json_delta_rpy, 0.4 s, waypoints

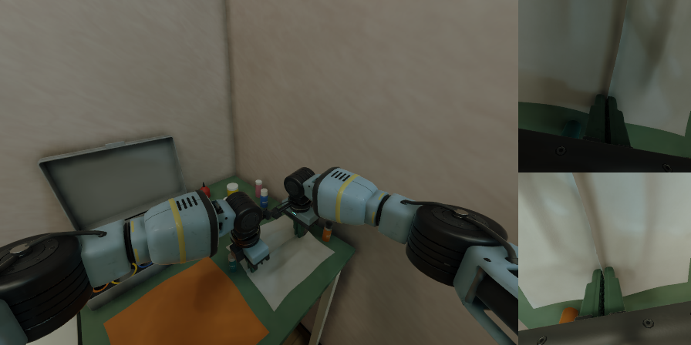R 678 -204 795, 6 -10 -99, 85 52 0, 3. L 573 -36 795, 7 -10 -99, -86 -51 -1, 3. Base. Head -7 28. Camera 224 -11 1274, 88 -11 -46, -12 -99 0

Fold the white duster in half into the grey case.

{"right": {"position": {"x": 0.0, "y": 0.0, "z": 12.0}, "rotation": {"roll": 0.1, "pitch": 0.1, "yaw": 0.0}, "grip": 0.05}, "left": {"position": {"x": 0.3, "y": 2.0, "z": 12.0}, "rotation": {"roll": 0.0, "pitch": 0.1, "yaw": 0.0}, "grip": 0.04}}
